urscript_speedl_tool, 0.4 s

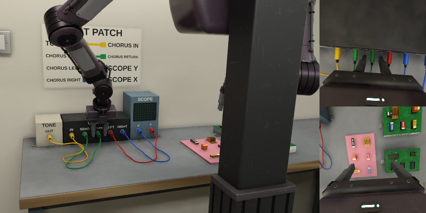R 300 259 1267, -9 97 23, 93 0 36, 110. L -229 388 1277, -14 93 35, 93 0 36, 36. Base. Camera 440, 1 21 98, 100 -4 0

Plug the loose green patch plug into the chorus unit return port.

speedl(in_tool([0.000, 0.000, 0.000, 0.00, 0.00, 0.00]), a=5) # right
rq_move(0) # right
speedl(in_tool([-0.069, -0.002, -0.161, 0.00, 0.00, 0.00]), a=5) # left
rq_move(171) # left
set_base([0.000, 0.000, 0.000])
